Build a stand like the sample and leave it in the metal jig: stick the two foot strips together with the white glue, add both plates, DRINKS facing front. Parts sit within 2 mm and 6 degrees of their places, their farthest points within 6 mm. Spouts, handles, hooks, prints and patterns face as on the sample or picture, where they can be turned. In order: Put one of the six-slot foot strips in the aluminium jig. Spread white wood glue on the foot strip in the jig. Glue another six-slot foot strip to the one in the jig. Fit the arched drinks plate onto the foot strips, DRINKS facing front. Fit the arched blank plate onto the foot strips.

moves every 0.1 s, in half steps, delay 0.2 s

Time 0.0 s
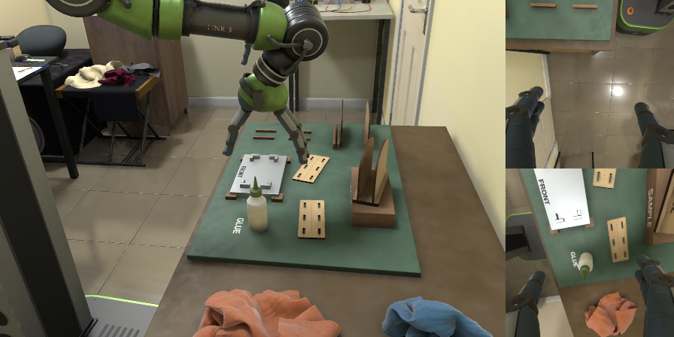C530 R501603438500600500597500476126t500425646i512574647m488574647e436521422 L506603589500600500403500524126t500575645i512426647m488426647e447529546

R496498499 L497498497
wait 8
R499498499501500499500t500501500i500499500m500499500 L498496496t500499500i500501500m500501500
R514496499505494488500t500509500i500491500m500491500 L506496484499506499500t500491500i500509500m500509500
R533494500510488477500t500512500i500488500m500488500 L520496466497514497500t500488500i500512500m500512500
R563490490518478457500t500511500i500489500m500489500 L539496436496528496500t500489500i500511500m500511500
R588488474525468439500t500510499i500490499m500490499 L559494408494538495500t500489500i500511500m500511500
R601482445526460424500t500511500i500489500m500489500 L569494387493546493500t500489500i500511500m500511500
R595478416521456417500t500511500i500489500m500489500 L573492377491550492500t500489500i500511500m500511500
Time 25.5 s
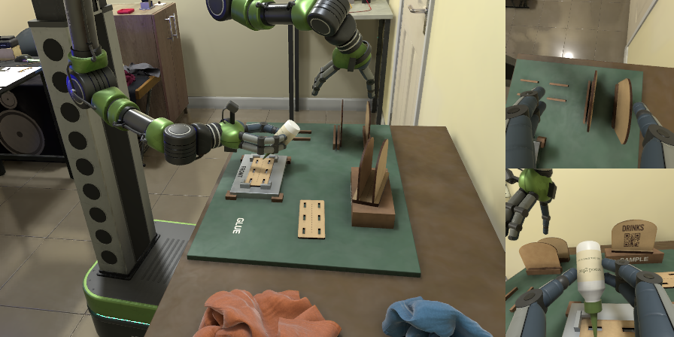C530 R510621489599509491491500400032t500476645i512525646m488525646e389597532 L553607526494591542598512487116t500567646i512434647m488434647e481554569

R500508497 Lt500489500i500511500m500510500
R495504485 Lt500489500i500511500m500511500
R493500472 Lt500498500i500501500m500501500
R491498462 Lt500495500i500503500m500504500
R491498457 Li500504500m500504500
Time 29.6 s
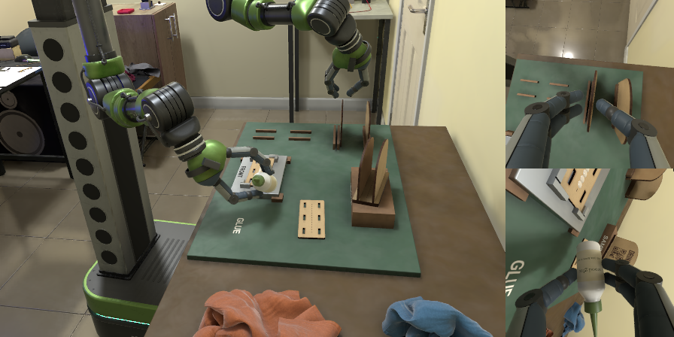C530 R497623441586551510539423551032t500476645i512524646m488525646e407598513 L553607526494591542598512487018t500518646i512483647m488483647e481554569

R484506467407466510500
R484508467410468510500
R484514470416470510500
R488526478435476509500
R491536486455484505500
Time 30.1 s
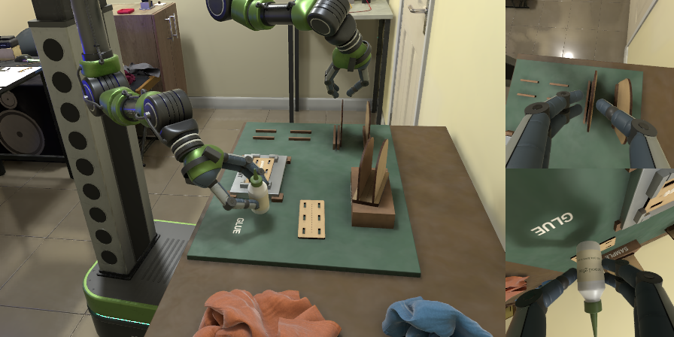C530 R494625433580559493524479595032t500476645i512525646m488525646e401598521 L553607526494591542598512487018t500518646i512483647m488483647e481554569

R495534493
R497526497
hold
hold
R497502503
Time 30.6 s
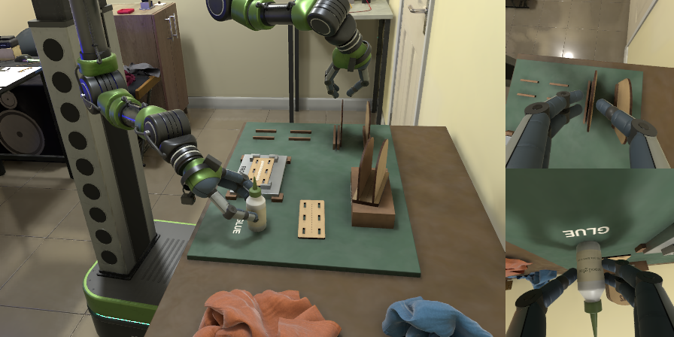C530 R493631430580559487517499599032t500476645i512525646m488525646e399598524 L553607526494591542598512487018t500518646i512483647m488483647e481554569

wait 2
Rt500505499i500495499m500496500
Rt500493503i500508503m500506502
Rt500472505i500523504m500526504
Rt500461503i500541502m500537504
Rt500460498i500540498m500536499
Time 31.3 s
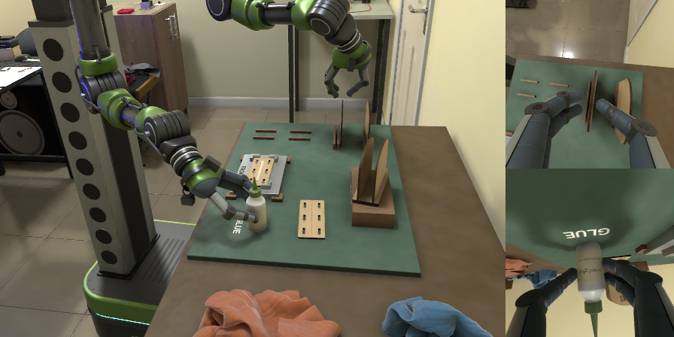C530 R493631430580559487517499599048t500467648i512532649m488532649e399598524 L553607526494591542598512487018t500518646i512483647m488483647e481554569

Ri500527496m500523496
Rt500486496i500513496m500515495
Rt500494498m500509497
Ri500503499
R492494503t500508500i500492500m500492500
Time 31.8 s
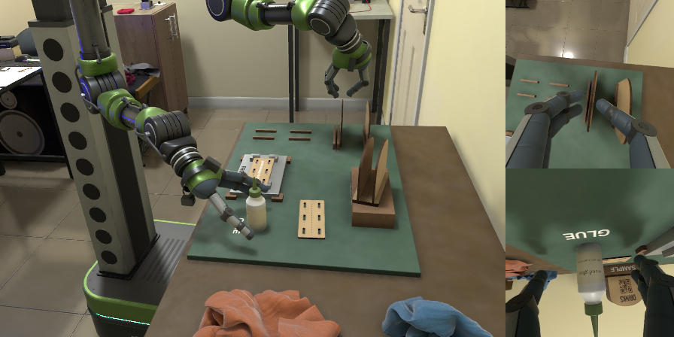C530 R493631430580559487517499599126t500426646i512573647m488572647e399598524 L553607526494591542598512487018t500518646i512483647m488483647e481554569

R475484507t500512500i500488500m500488500
R458470513504504496500i500488500m500488500
R445452525514510488500t500510499i500489499m500489499
R451440536527518476500t500510500i500489500m500489500
R471432550543530461500t500511500i500489500m500488500
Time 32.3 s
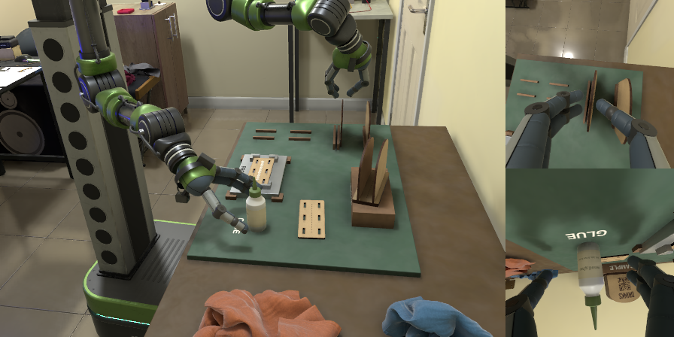C530 R489629431580558487518498598106t500437646i512561647m488560647e398598526 L553607526494591542598512487018t500518646i512483647m488483647e481554569

R493436553557538452500t500511500i500488499m500487498
R507442552565544446500t500511498i500488495m500488494
R514452545567546444500t500511493i500488490m500488488
R515460540569548444500t500512488i500494493m500495493
R516466536569548444500t500505493i500496493m500496494
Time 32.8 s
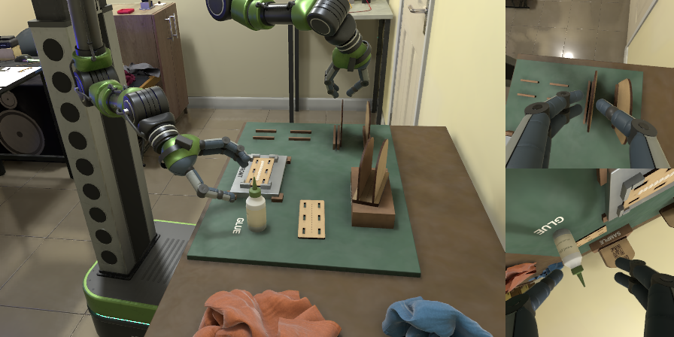C530 R486615441591536482534454582066t500456644i512540642m488539641e391597535 L553607526494591542598512487018t500518646i512483647m488483647e481554569

R517470535571548445500t500504494i500498496
R520472532570550447500t500502501i500497499m500497498
R520476532570550450500t500502498i500499499m500500499
R520476529571552451500
R520478526573554452500t500500498m500501500
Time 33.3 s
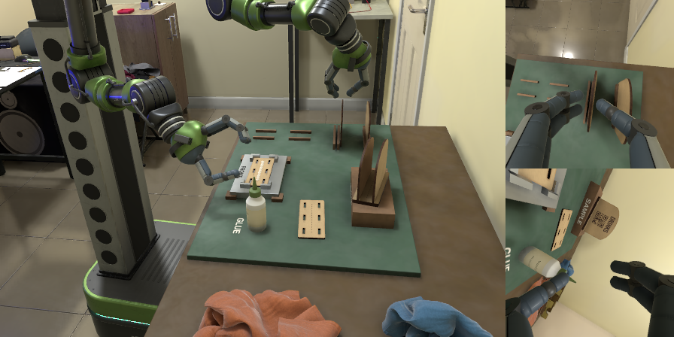C530 R489610447592516465531415542054t500464636i512535636m488534635e387596538 L553607526494591542598512487018t500518646i512483647m488483647e481554569

R521480524571554454500
R522482523573554455500
R524482521571556457500
R524484519573556458500
R525486517573558461500
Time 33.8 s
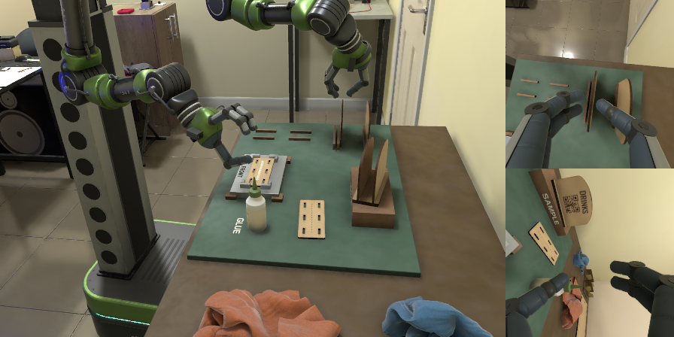C530 R494606451578512439506401488054t500464634i512535635m488535635e383596535 L553607526494591542598512487018t500518646i512483647m488483647e481554569

R525488514573558464500
R526490513572560465500
R523492510573562467500
R525494509573564469500
R524496506575564471500
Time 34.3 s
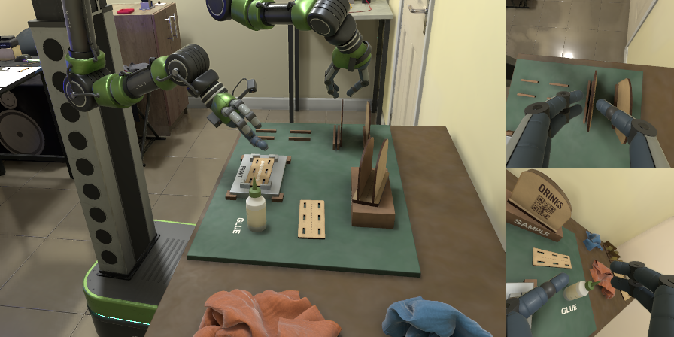C530 R498604453555530422468421447054t500464634i512535635m488535635e389598529 L553607526494591542598512487018t500518646i512483647m488483647e481554569

R524498503572564474500
R524500500572564474500
R523500499572566477500
R522502496573566479500
R524504495573568482500
